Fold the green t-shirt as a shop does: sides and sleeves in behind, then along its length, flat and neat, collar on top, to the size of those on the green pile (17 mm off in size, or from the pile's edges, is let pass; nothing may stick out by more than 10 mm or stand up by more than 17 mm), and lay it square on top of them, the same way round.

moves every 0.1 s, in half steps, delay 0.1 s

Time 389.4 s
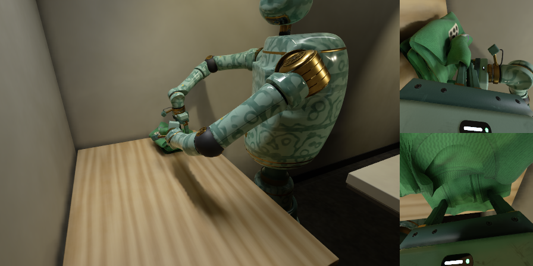C523 R477621529515599508450500587093e517530566 L462606506477521595512404524004e507568395

hold
hold
R502500499500500500503
hold
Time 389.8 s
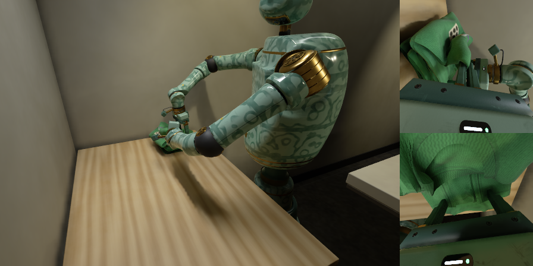C523 R477621529515599508450500587093e517530566 L462606506477521595512404524004e507568395

R500500500
R500500500500500500497
hold
R502500499
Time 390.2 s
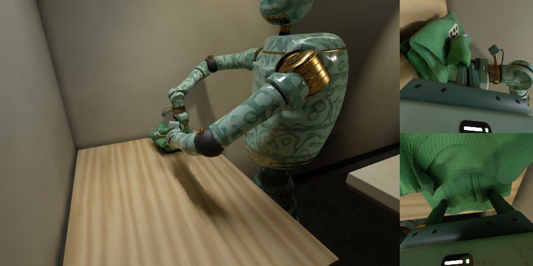C523 R477621529515599508450500587093e517530566 L462606506477521595512404524004e507568395

R504502501
R507502502
R509502502500502500500
R509502504
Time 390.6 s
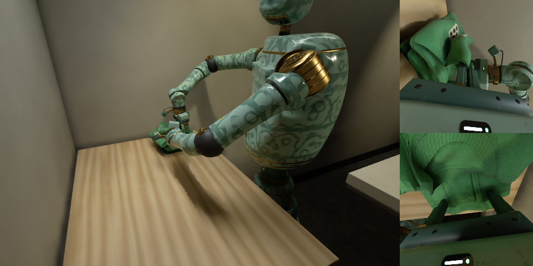C523 R478621529515599508451500587093e517530566 L462606506477521595512404524004e507568395

R509502504500502500503
R511502503
R511500503501502498500
R509502504
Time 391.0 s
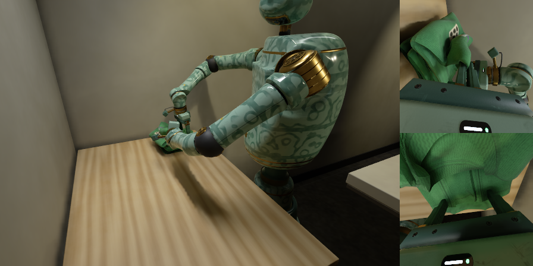C523 R479621530514599508451500587093e518530567 L462606506477521595512404524004e507568395

R509502502
R509502502
hold
R504502501500500500497
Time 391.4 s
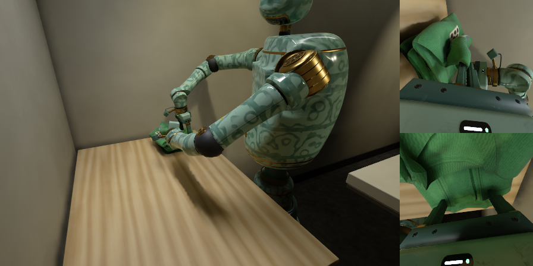C523 R481621530515598508452500588096e519530568 L462606506477521595512404524004e507568395

hold
hold
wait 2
R504502501500500500497
R507502502500502500496
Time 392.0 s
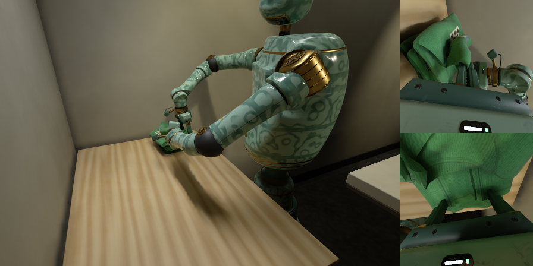C523 R481621530515599508452500588093e519530568 L462606506477521595512404524004e507568395

R509502504
R512502505501502498500
R512500505501502498500
R512500505
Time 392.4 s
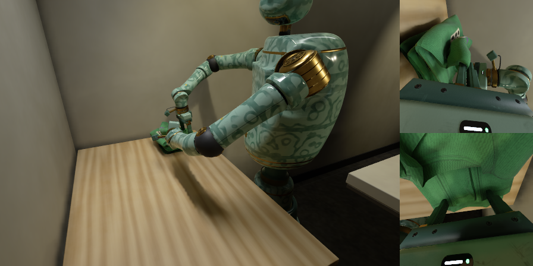C523 R482621531515599508453500588089e520530569 L462606506477521595512404524004e507568395

R512502505500502500497
R512502505500502500496
R511502503500504500500
R513500503
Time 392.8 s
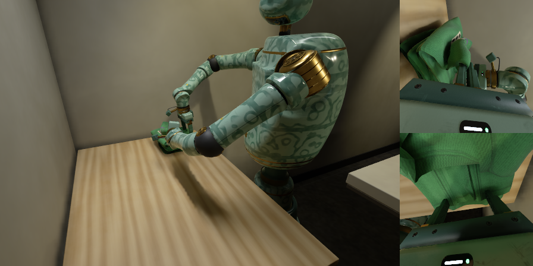C523 R484621532515598508454500589085e521530570 L462606506477521595512404524004e507568395

R513500503499502498496
hold
R506502500500502500494
hold
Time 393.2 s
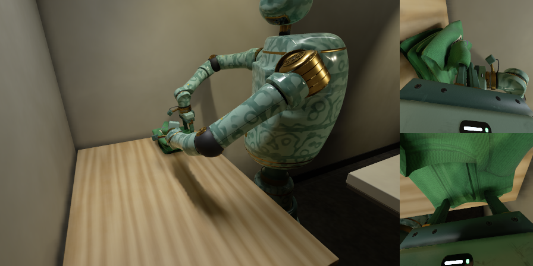C523 R486621532516598507456500590081e522530572 L462606506477521595512404524004e507568395

R504502499500500500495
R506502498
R506502498501500498494
hold
